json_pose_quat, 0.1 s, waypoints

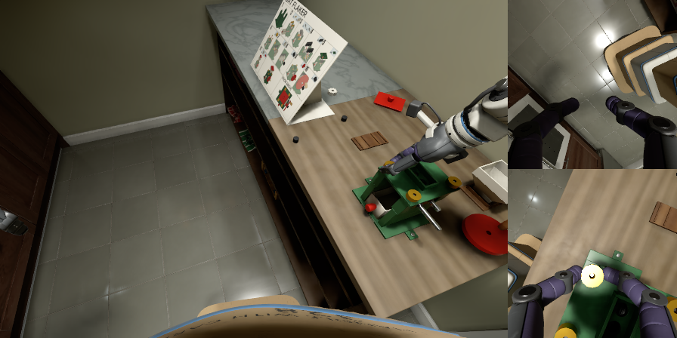R 365 -354 160, 30 18 -93, 53 -85 1, 20, tips 0 -18 146, 0 18 146. L 270 334 256, 0 0 -100, -41 -91 0, 30, tips 0 24 146, 0 -23 146. Base. Camera 88 -9 572, 59 -7 -80, -13 -99 0
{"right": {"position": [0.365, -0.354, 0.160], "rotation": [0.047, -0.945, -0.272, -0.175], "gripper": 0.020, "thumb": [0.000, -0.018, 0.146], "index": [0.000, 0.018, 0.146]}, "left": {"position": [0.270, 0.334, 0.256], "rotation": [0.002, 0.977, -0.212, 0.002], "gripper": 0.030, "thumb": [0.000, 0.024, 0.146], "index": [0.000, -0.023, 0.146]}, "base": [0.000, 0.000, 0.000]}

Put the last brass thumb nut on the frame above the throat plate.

{"right": {"rotation": [0.030, -0.950, -0.296, -0.097], "gripper": 0.026, "thumb": [0.000, -0.021, 0.146], "index": [0.000, 0.021, 0.146]}, "left": {"position": [0.270, 0.333, 0.256], "gripper": 0.029}, "base": [-0.001, 0.000, 0.000]}
